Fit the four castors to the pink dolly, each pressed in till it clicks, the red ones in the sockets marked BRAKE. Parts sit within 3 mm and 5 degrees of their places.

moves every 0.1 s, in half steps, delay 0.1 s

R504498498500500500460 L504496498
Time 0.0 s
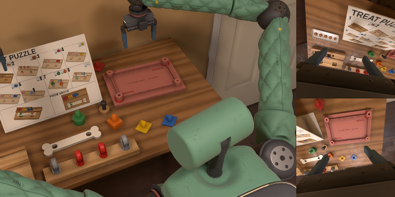C545 R494741562500600500590500543110e619704552 L360735510500600500590500543110e370701385

R496498488500500500460
R486502474500500500460
R472506456500500500468
R463510443
R454514427e445494502
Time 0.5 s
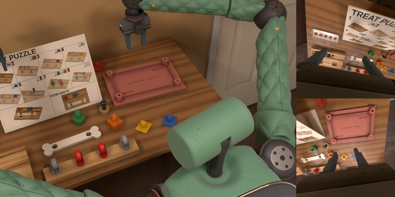C545 R488742554500600500590500543050e614704553 L360735510500600500590500543110e370701385

R448516416e436490500
R443516410e429492499
R442518409501502502500e424496498
R441520411e421498497
R442522409e418498494
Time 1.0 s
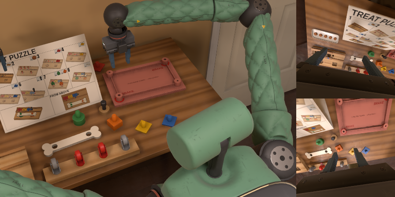C545 R473748531500600501591499542050e598700551 L360735510500600500590500543110e370701385

R440522410e414498492
R442522409498502501500e412498488
R443524410e411500486
R442526409e407502484
R443526410
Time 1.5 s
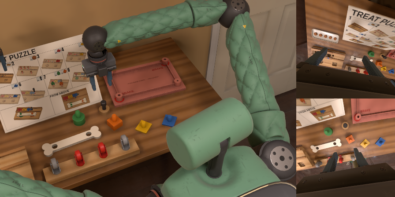C545 R456755508500600500591500541050e577697547 L360735510500600500590500543110e370701385

R443528410
R444530412500502500500
R443532410e403508471
R441532411e405508467
R442534413499500503500e406514464
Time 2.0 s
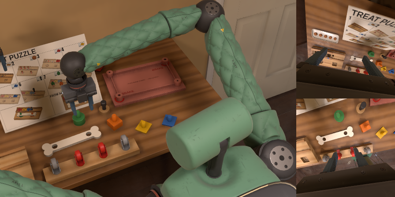C545 R442763487501600500591499540050e558697541 L360735510500600500590500543110e370701385

R445538414e409520465
R445542414e407522461
R447544417501502502500
R452544424
R460540433
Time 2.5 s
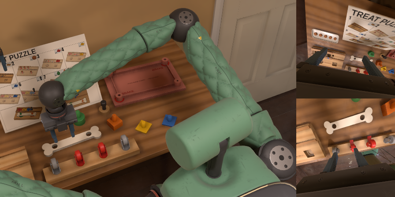C545 R426775463500600501592499539050e532699529 L360735510500600500590500543110e370701385

R467534447
R476528459
R481522469
R489514479
hold
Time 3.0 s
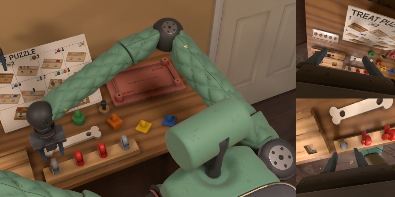C545 R419783453500600500592500539050e521703523 L360735510500600500590500543110e370701385

hold
hold
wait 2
R504496498
R504494498
hold
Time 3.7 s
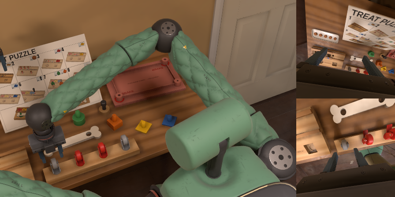C545 R419783453500600500592500539050e521703523 L360735510500600500590500543110e370701385

hold
hold
R504516498
R504534498e488524502
R502550499e482532501
R502554499500498500500e480536501
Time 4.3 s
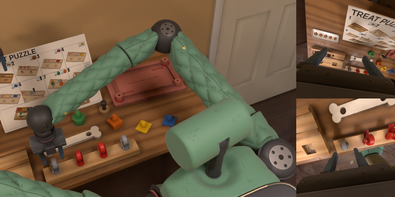C545 R419788453500600500592500539050e520706523 L360735510500600500590500543110e371701385

R503548496e481536503
R504538498500500500491e483530502
R504526498e485528501
R504514498e489520501
Re494514501
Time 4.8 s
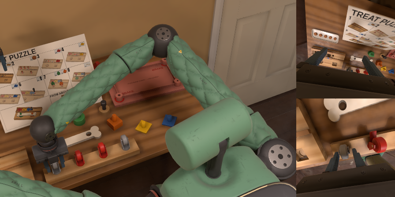C545 R419799452500600500592500540041e518710524 L360735510500600500590500543110e371701385

R502498499
hold
R502496499500500500460
hold
hold
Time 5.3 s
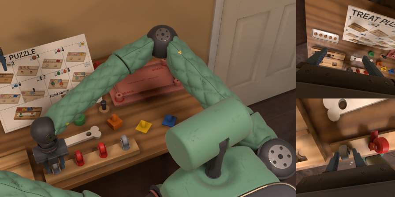C545 R419799452500600500592500540033e518710524 L360735510500600500590500543110e371701385

hold
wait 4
R504486500
R504470500
R504454500
R504444500
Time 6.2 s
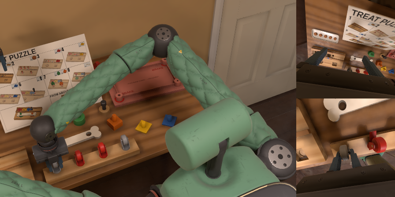C545 R419797453500600500592500540027e519709524 L360735510500600500590500543110e371701385

R514436509
R526430518e528476510
R542428532e545474521
R557428542e560476531
R566438555e569484540
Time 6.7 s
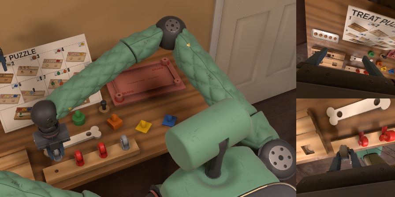C545 R425779458500600500592500540027e531700528 L360735510500600500590500543110e371701385

R570444562e575488544
R574454570e579494546
R573462572e581500545
R568468577e579504542
R567472582e583510540
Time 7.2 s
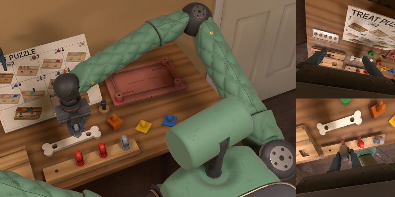C545 R443767475500600500592500540027e554696539 L360735510500600500590500543110e370701385

R562476587e579514537
R560482590e578518535
R555484593e573520534
R548490594e565524529
R542494600e560528527
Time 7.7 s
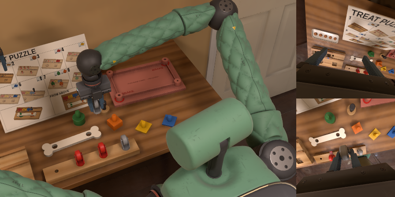C545 R458762499500600500592500540027e577699548 L360735510500600500590500543110e370701385

R538498600e552532524
R531500599e544530522
R526502604e535532520
R517506604e527532517
R512512607e518536517
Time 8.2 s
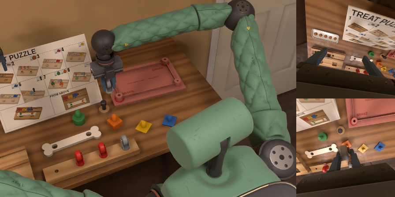C545 R466763526500600500592500540027e590705553 L360735510500600500590500543110e370701385

R506516604e506536515
R502518606e499536514
R496522602e489536513
R490526600e477538512
R486532601e470540512
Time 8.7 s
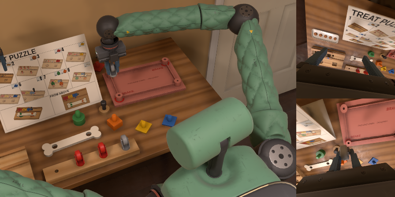C545 R466769554500600500592500540027e592713556 L360735510500600500590500543110e370701385

R482538594e463542511
R481542587e460542510
R482542573e459542508
R486540558e463538506
R486540546
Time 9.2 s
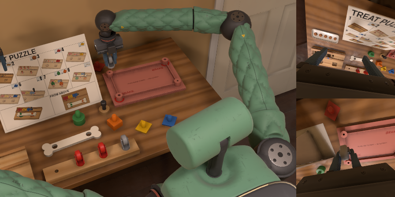C545 R461780576500600500592500540027e586721558 L360735510500600500590500543110e370701384

R490534532
R493526522
R498514510
R501504502
hold
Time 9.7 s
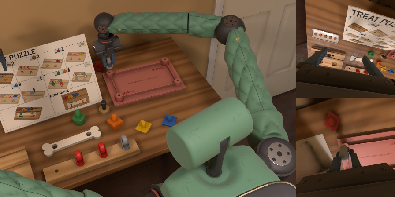C545 R458787583500600500592500540027e583725559 L360735510500600500590500543110e370701384

hold
R502502499
R502508499
R502512499
R502512499
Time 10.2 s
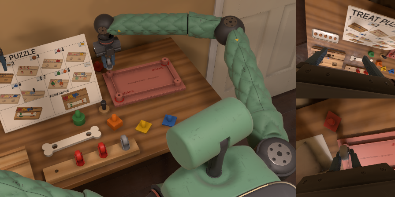C545 R458789583500600500592500540027e583726559 L360735510500600500590500543110e370701384

R502514499
R504518498
R504522498
R504524498
R502522499
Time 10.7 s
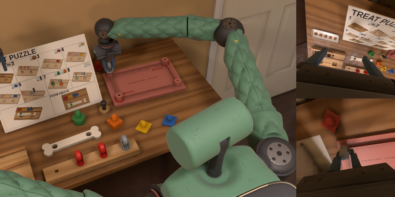C545 R458794583500600500592500540027e583728560 L360735510500600500590500543110e370701384

R502520499
R502520499
R503522501
R504514500
R504504500
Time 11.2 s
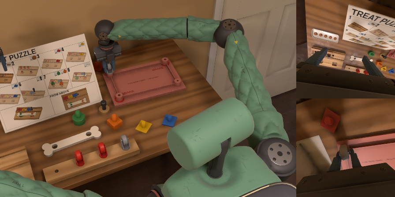C545 R458795583500600500592500540027e583730560 L360735509500600500590500543110e370701385

R504498498
R504492498e487500498
R504490498
hold
hold
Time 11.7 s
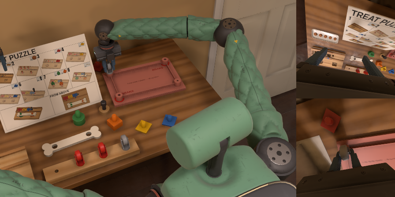C545 R458795583500600500592500540027e583729560 L360735510500600500590500543110e370701384

hold
hold
hold
R503498501499500498524
R502500499
hold
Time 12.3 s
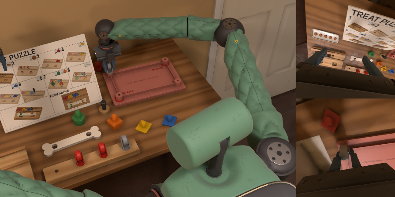C545 R458795583499600500592501540031e584729560 L360735510500600500590500543110e370701384

R504498498
hold
hold
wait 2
R504480498
R504460498
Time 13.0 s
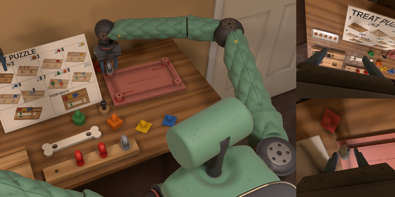C545 R458794583500600500592500540051e583728560 L360735510500600500590500543110e370701384

R502438499
R502428492
R512430464
R522444431e512470493
R526458409e517472493
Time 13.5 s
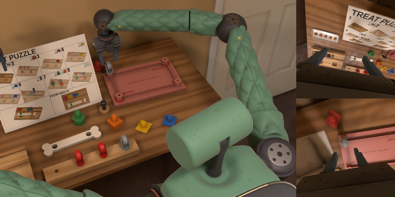C545 R459780578500600500592500540051e585722559 L360735510500600500590500543110e370701384

R523470399e513480495
R520480394e507486496
R517484396e503488496
R513490393e493488495
R509490391
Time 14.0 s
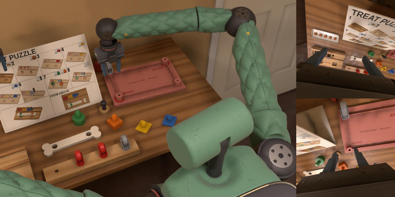C545 R465774549500600500592500540051e591713556 L360735510500600500590500543110e370701385

R505492391
R500494391
R494496392e461488491
R490498392e453486489
R485500392e446488488
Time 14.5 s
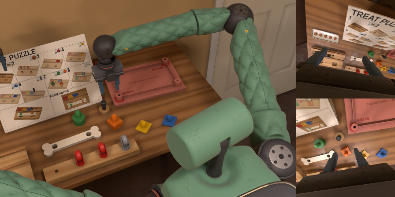C545 R463773521500600500592500540051e585708554 L360735510500600500590500543110e370701385

R482502394e439494487
R478504396e432494484
R475506398e429496481
R469508396e420496477
R464508399e414498476
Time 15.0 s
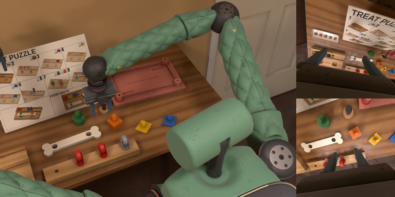C545 R457775494500600500592500540051e569703548 L360735510500600500590500543110e370701385

R459512402e411502473
R458516405e409506469
R459518415e415510468
R460520421e419512468
R465522435
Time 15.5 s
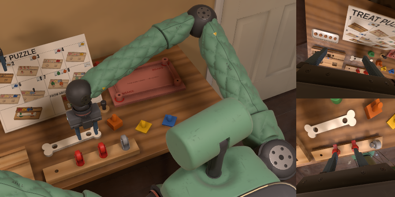C545 R446779472500600500592500540051e552702542 L360735510500600500590500543110e370701385

R473520449
R479520461
R485516472
R492508486
hold
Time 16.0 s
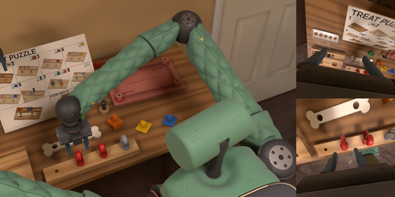C545 R439785461500600500592500540051e538704535 L360735510500600500590500543110e371701385

hold
hold
R504512498
R502530499500502500500
R502544499
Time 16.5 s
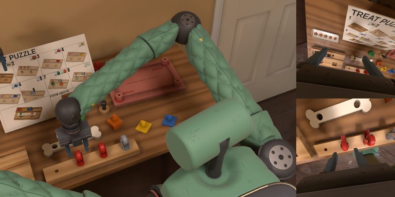C545 R439788461500600500592500540051e538706536 L360735510500600500590500543110e370701385

R503548501e484528504
R504542498
R504532498501500502491
R504522498
R504512498
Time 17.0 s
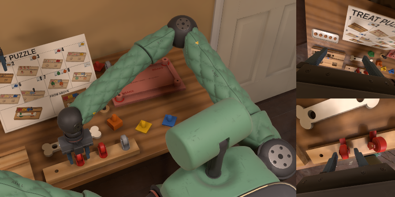C545 R439798462500600500592500539042e535710536 L360735510500600500590500543110e370701385

hold
hold
R503498501500500500460
R503498501500500500460
R502498499500500500490
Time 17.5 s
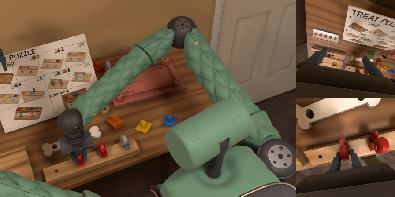C545 R439799462500600500592500539027e535710537 L360735510500600500590500543110e370701385

R502498499500500500490
R502498499500500500490
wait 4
R504484498
R504470498
R503456501
R506448506
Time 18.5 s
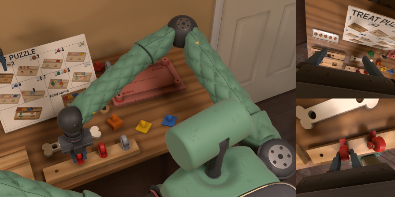C545 R439795462500600500592500539027e536708536 L360735510500600500590500543110e370701385

R512440523
R519444544e538486516
R527448567e554490525
R533456582
R537468589
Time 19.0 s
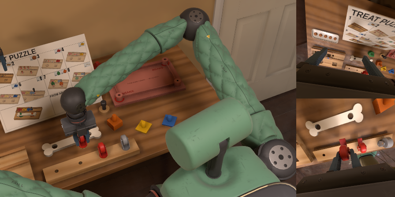C545 R444782475500600500592500539027e550704542 L360735510500600500590500543110e370701385

R539474595
R540480601
R539486597e565516529
R540492601e564516527
R540494601e562520526
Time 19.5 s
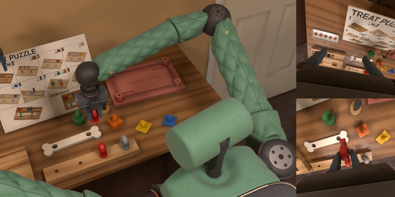C545 R454778501500600499592500539027e570706550 L360735510500600500590500543110e370701385

R540498601
R539502599
R540508601
R538510596e545528517
R536514592e543530516
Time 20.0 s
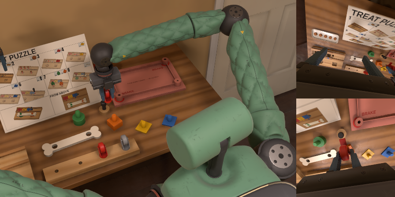C545 R464779527500600499592500539027e587712555 L360735510500600500590500543110e370701385

R533518582e534528513
R529522571
R524522557
R519522540
R512520527
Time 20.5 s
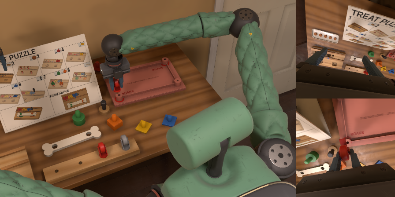C545 R470785545500600499592500539027e596717558 L360735510500600500590500543110e370701385

R508512514
hold
hold
hold
hold
R502502499
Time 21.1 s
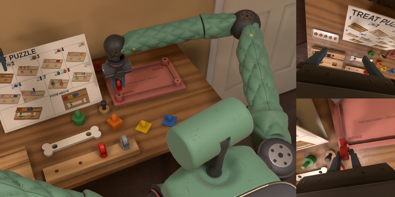C545 R471787547500600500592500539027e597718559 L360735510500600500590500543110e370701385

R502510499
R502514499
R504512498
R504514498
R502518499
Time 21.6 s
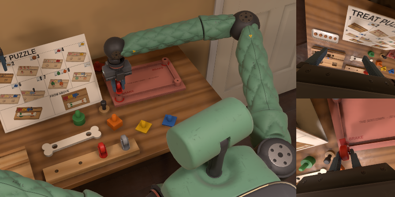C545 R471791547500600500592500539027e596721559 L360735510500600500590500543110e370701385

R502522499
R502522499
R504522498e486514503
R504520498
R504520498
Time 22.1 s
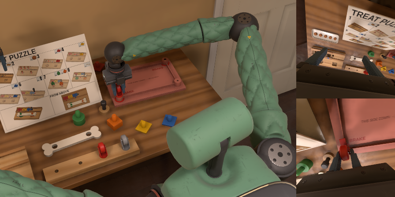C545 R471796547500600500592500539027e596722560 L360735510500600500590500543110e370701385

hold
R504512498
R504504498
R504496498
R504490498
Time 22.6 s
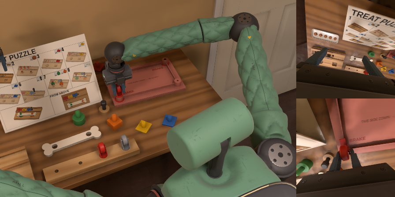C545 R471796547500600500592500539027e596722560 L360735510500600500590500543110e370701385

R504488498
hold
hold
hold
hold
R503498501502500499524
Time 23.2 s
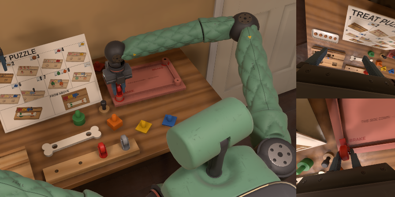C545 R471795546500600499592501539027e596722560 L360735510500600500590500543110e370701385

R503500501
hold
hold
hold
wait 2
R502480499
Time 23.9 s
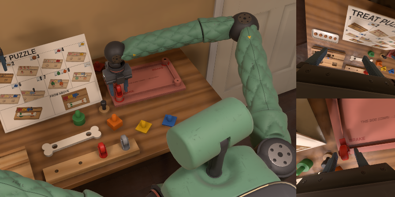C545 R471795547500600500592500539051e596722560 L360735510500600500590500543110e370701385

R504458498
R503434494
R505426484e495472491
R509438450e492468489
R515458413e490472490
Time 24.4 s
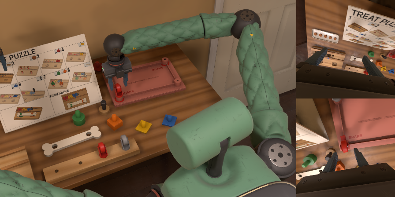C545 R471782544500600500592500539051e597715557 L360735510500600500590500543110e370701385

R518476393e486478491
R517486389500498500500e481484494
R518492386e477488494
R519498388e472490495
R519502388498498501500e467490493
